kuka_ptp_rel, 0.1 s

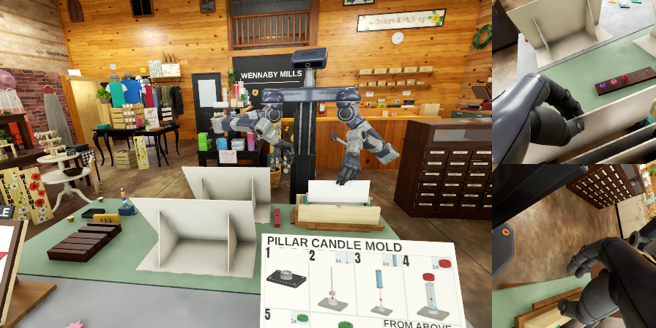R joints 72 81 -95 124 118 -72 -100, 273 -130 1082, 22 26 -94, -76 65 0, 38, tips 15 20 125, 24 73 126, 6 73 125, -10 40 66, -21 39 59. L joints 61 45 -88 121 31 -71 55, 455 93 1055, 7 -37 -93, -100 2 -8, 0, tips 15 -42 124, 22 -54 125, 6 -53 125, -10 -43 56, -22 -42 51. Torso joints 698. Base. Camera 1434 -184 1446, -94 -13 -30, -13 99 -3

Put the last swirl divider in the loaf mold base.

R: GRIP(38.1)
L: PTP_REL {A1 0.27, A2 -0.37, A3 -0.50, A4 -0.05, A5 -0.45, A6 0.26, A7 -0.06}
